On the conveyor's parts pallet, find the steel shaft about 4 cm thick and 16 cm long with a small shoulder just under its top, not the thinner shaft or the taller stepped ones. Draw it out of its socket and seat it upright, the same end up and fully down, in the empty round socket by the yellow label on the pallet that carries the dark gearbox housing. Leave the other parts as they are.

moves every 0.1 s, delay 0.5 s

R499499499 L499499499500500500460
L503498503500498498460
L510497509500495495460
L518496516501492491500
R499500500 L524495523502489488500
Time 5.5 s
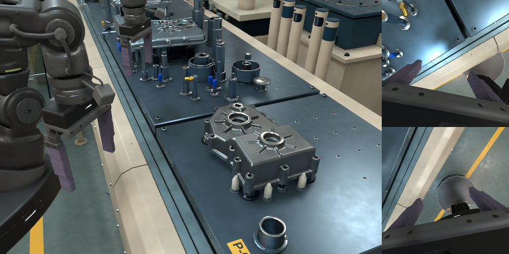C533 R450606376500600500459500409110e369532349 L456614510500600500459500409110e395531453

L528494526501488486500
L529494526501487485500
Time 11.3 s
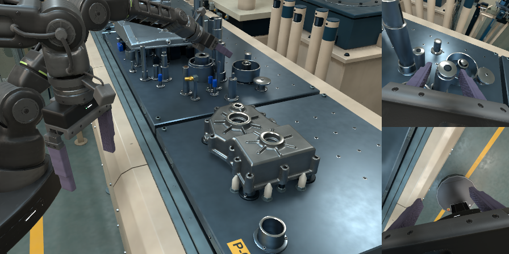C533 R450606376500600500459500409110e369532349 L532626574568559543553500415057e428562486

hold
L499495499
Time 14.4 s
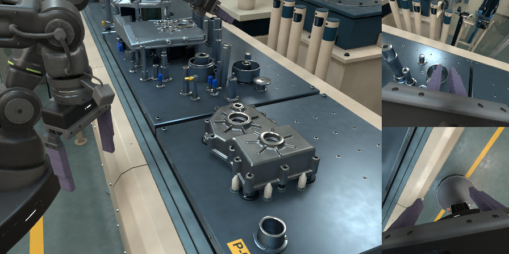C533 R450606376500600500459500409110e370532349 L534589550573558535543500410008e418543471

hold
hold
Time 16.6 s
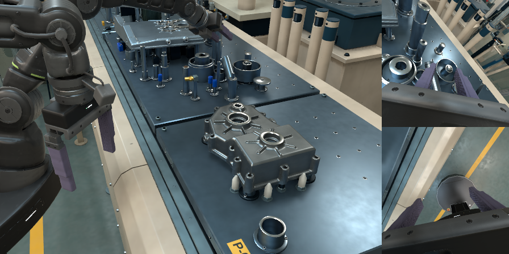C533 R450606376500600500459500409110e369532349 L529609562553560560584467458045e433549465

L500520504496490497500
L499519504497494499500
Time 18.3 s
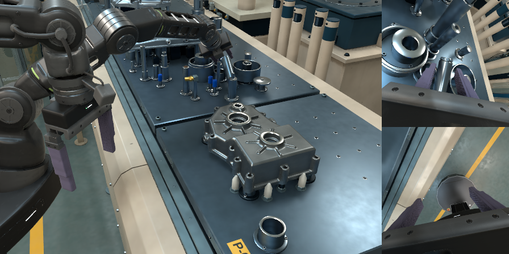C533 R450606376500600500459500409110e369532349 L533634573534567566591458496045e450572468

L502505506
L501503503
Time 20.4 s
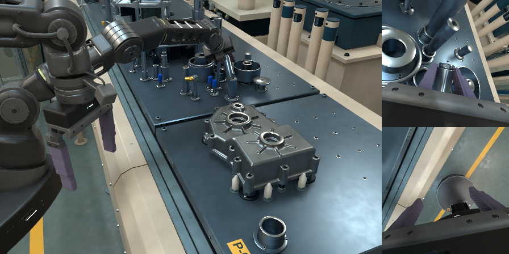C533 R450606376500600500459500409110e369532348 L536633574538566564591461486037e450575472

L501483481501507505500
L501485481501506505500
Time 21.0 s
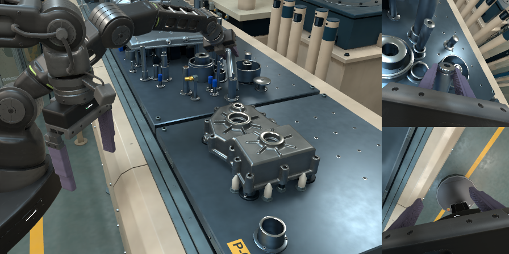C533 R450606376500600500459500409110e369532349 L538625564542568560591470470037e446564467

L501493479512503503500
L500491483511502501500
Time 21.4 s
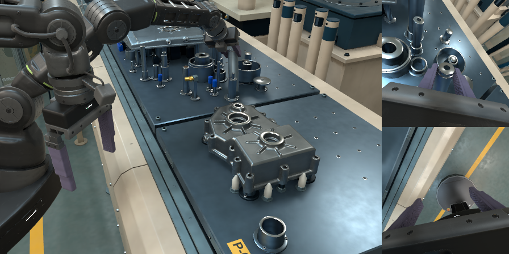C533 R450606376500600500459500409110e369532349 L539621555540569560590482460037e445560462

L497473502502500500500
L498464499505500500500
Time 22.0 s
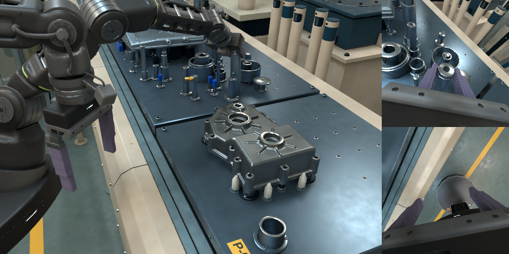C533 R450606376500600500459500409110e369532349 L540616550540561568589491455037e445556453

L499465500506501500500
L499471499505500499500
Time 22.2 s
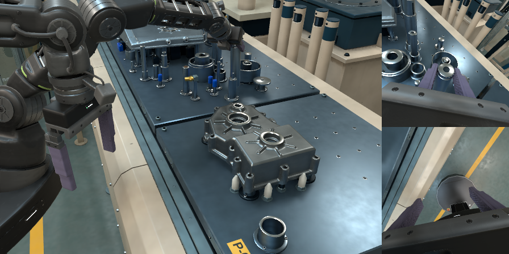C533 R450606376500600500459500409110e369532348 L540606549540558571589494455037e444555451

L498478499504500499500
L498485499
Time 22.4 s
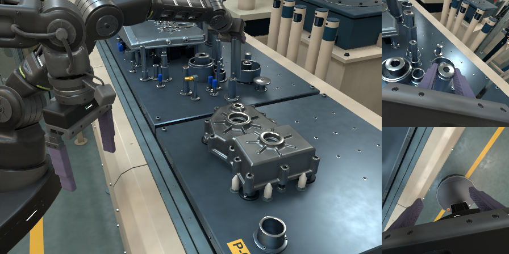C533 R450606376500600500459500409110e369532348 L540598549540555573589496454037e443553451

hold
hold
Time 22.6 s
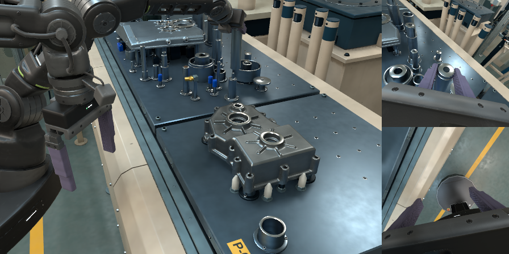C533 R450606376500600500459500409110e369532349 L540592549540554574588499453037e442552451

L498495498
hold
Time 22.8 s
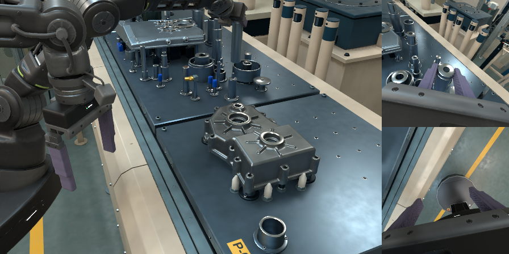C533 R450606376500600500459500409110e369532349 L540587550540551576589500453037e442552450

L498495494501501499500
L498495488501503499500
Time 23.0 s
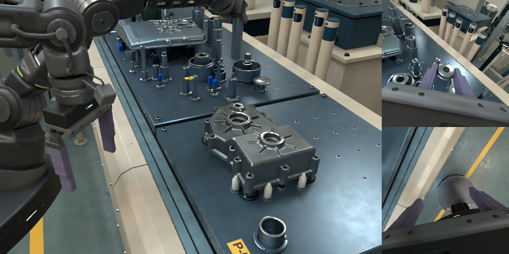C533 R450606376500600500459500409110e369532349 L540586550540551576588500453037e442552450

L499495479501505500500
L499495469501507500500
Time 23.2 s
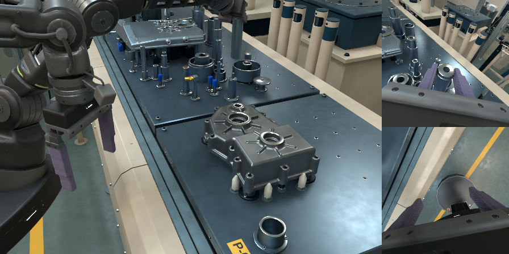C533 R450606376500600500459500409110e369532349 L540586550540551576588500453037e442552450

L499495459501509500500
L500496450500511500500
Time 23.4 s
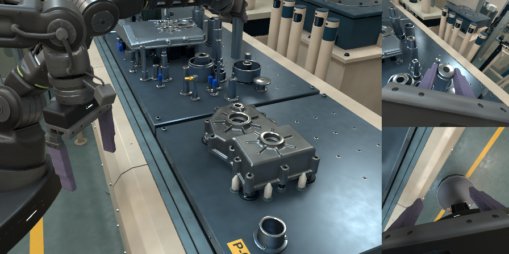C533 R450606376500600500459500409110e369532348 L540586549541550576588500453037e441551450

L501496445500513500500
L500496444500514500500
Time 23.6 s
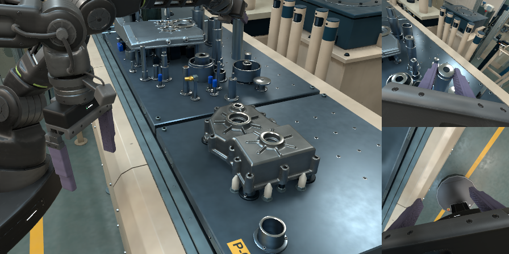C533 R450606376500600500459500409110e369532348 L540586545544550575586500449037e439549448

L500496444500513500500
L500496444500513500500
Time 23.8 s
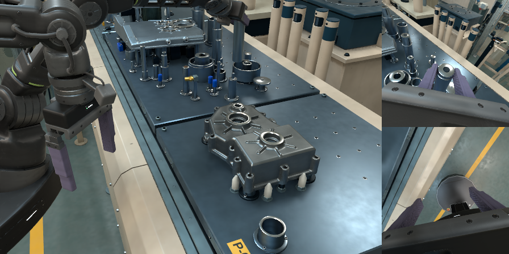C533 R450606376500600500459500409110e369532349 L541585534550550571581501442037e434544444

L501496443501514500500
L500496443501513500500
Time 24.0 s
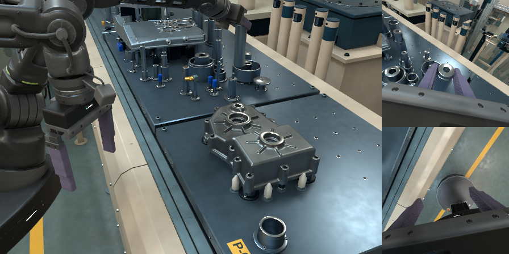C533 R450606376500600500459500409110e369532349 L541585521557551565574501433037e428540441

L500495442500513499500
L500495443500514499500
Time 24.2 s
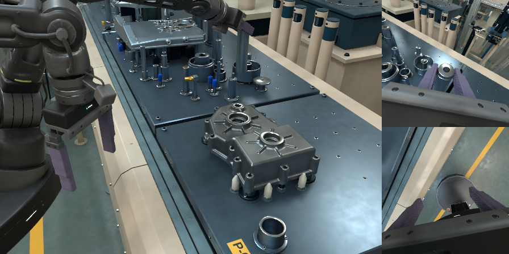C533 R450606376500600500459500409110e369532349 L542586509563551558567501426037e422536439

L500495443501514500500
L500494443501513500500e488497500
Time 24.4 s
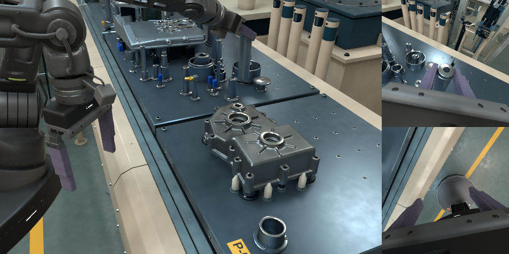C533 R450606376500600500459500409110e369532349 L542586500568551553561501421037e416534438

L500493442501513499500
L499494441501514499500
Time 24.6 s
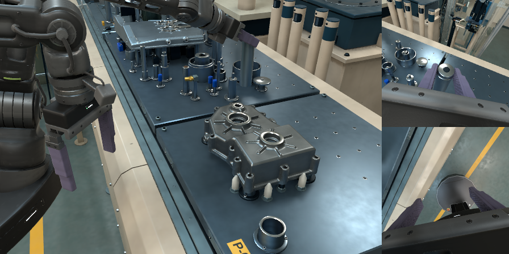C533 R450606376500600500459500409110e369532349 L542586484574552543550500414037e412532437

L499494442501514500500
L499494442500514500500
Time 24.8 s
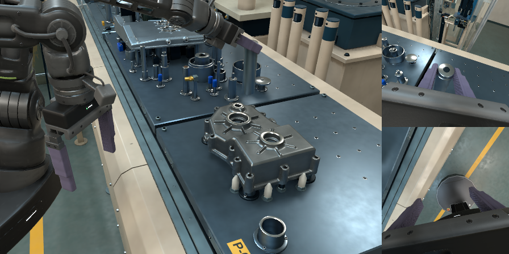C533 R450606376500600500459500409110e369532349 L543586472578552535541501409037e408531437

L499495443500514499500
L499494442500514499500
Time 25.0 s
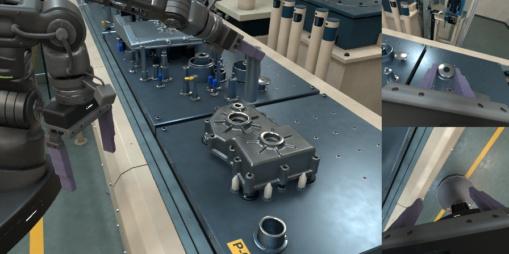C533 R450606376500600500459500409110e369532349 L543586463580552529534501406037e405531437

L498495443500513499500
L498495443500513499500
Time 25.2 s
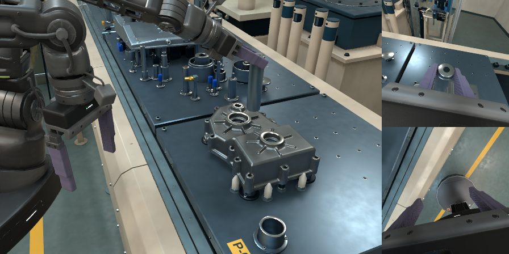C533 R450606376500600500459500409110e369532349 L543586447583553519521501402037e404530437

L497495443501514499500
L497494443500514499500
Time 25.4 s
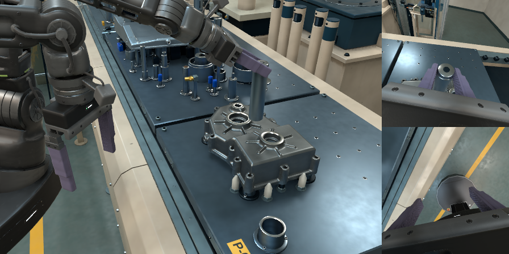C533 R450606376500600500459500409110e369532349 L543586434584553509510501401037e403530438

L498496444500514500500
L498498444500514500500
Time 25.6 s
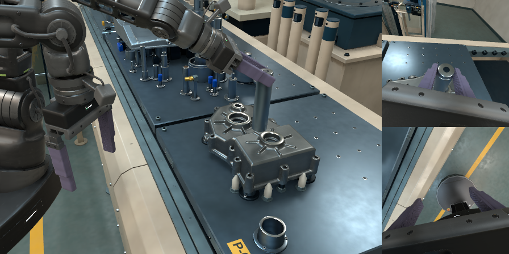C533 R450606376500600500459500409110e369532349 L543586422585553501501501400037e404530439

L497501444499513499500
L496506445499513499500
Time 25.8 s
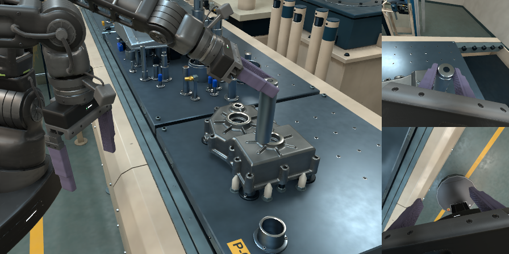C533 R450606376500600500459500409110e369532349 L543586412584553494492501400037e406531439

L496514453500511499500
L498520466500507499500
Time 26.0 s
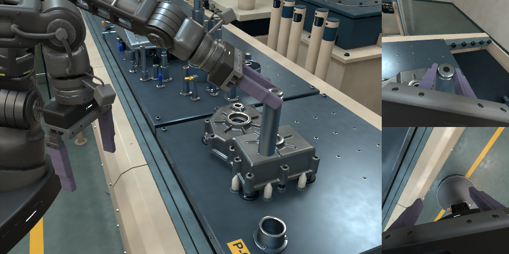C533 R450606376500600500459500409110e369532349 L543586400583554485482501402037e408531438

L498523480
L497520491
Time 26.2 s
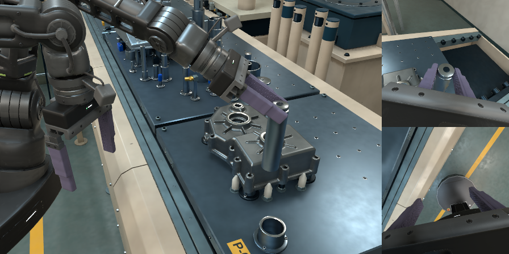C533 R450606376500600500459500409110e369532349 L543588384580554475470500405037e411532436

L497514498
L497510501
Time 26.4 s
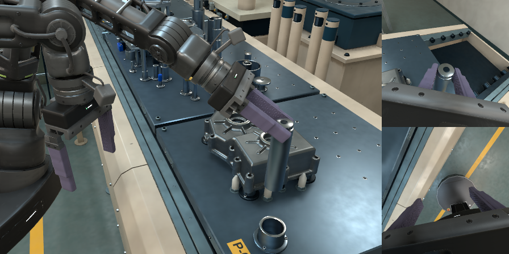C533 R450606376500600500459500409110e369532349 L543593375578554469463501407037e415533433

L498506501
hold
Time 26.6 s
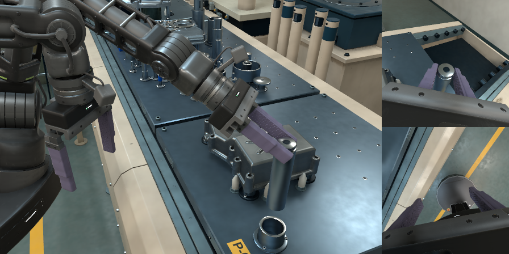C533 R450606376500600500459500409110e369532349 L543599371578554468461501408037e417535429

hold
hold
